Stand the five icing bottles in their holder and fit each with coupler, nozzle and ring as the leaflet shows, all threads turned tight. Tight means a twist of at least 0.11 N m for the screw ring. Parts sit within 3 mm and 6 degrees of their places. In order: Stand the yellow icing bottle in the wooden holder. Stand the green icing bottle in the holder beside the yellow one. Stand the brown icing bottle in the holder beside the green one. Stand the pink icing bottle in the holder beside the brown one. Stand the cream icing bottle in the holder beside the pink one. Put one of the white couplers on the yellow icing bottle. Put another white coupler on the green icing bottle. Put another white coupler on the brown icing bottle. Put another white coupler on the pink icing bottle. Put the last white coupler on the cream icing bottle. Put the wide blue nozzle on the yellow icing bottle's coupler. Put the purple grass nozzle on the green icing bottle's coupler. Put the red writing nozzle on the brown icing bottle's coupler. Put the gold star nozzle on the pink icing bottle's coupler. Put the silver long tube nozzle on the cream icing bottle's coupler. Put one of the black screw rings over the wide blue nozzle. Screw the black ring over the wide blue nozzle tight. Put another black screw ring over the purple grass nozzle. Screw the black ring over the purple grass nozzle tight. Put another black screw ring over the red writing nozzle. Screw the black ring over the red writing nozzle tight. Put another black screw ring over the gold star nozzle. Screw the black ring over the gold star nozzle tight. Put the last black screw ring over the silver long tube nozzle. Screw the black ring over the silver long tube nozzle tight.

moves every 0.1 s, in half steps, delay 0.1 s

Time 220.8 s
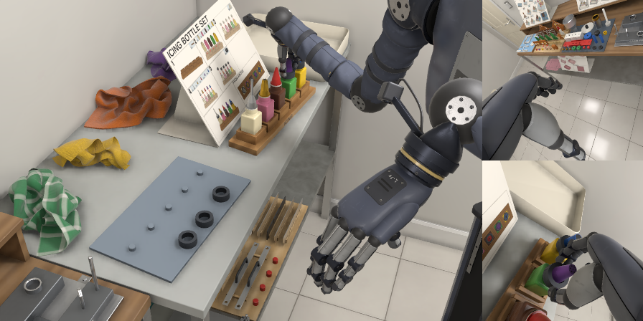C537 R535714637500600500538500593041t515518624i524574626m507574625r490542556l478542551e583687560 L539638383500600500590500544096t515512623i521394624m504394625r487393622l472396602e618620344

R503498499500398500500i500504500r500497503
R503498502499394502500t500499500r500499506l500499504
R502500501499394502500r500499505l500499503e607464536
R499500502501394503500l501499506
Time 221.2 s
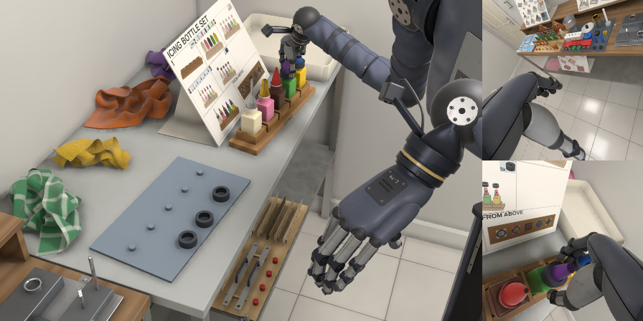C537 R536714637501600500462501593047t515515625i524578626m507577625r490540561l478540554e606683565 L539638383500600500590500544096t515512623i521394624m504394625r487393622l472396602e618620344

R500500500501394503500r500500502l500500503
R501498503499394502500r500500502l500500503
R501498503499396502500r500500502l500500502e527434563
R501498503499398502500r500500502
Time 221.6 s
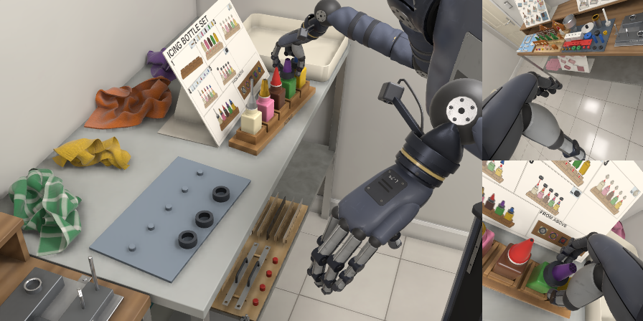C537 R536714637501600500408501539047t515516625i524578626m507577625r490540564l478540558e618669578 L539637383500600500590500544096t515512623i521394624m504394625r487393622l472396602e618620344

R499500502499396502500r500500502e467456557
R497502501499396502500r500500502
R497502501499394502500l501499501
R497502501499394502500
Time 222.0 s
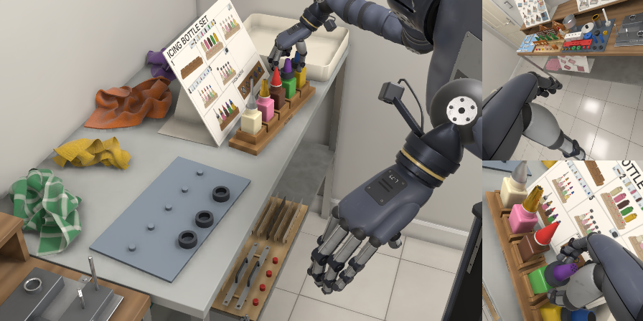C537 R536715637501600500407500463047t515516625i524578626m507577625r490540566l478539559e607660591 L539638383500600500590500544096t515512623i521394624m504394625r487393622l472396602e618620344

R497502501500394500500
R497502498500400500500
R498500499500434500500
hold
